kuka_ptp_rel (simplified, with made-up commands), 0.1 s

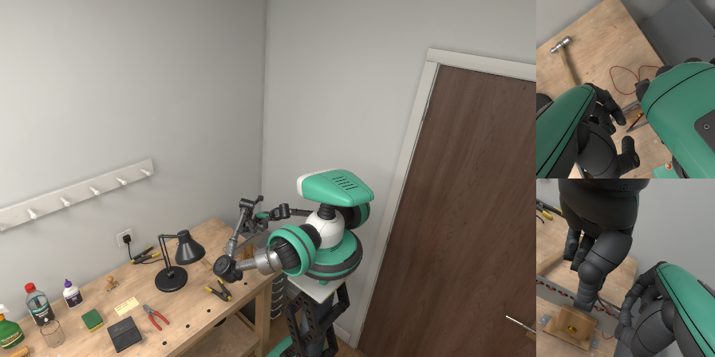R joints 33 30 -56 130 8 -90 68, 405 -11 242, 17 18 -97, 98 -1 17, 0, tips 18 38 106, 19 50 108, 7 46 62, -10 43 56, -22 42 50. L joints 50 29 -52 110 53 -102 64, 400 38 242, -42 -14 -90, -91 1 42, 7, tips 18 -31 107, 18 -63 107, 7 -44 74, -10 -40 66, -21 -40 59. Torso joints 455. Base. Camera -566 968 1406, 58 -62 -52, -72 -70 3

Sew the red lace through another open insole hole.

L: PTP_REL {A1 0.41, A2 -0.57, A3 -0.42, A4 -0.29, A5 -0.25, A6 -0.42, A7 0.15}
L: GRIP(7.5)
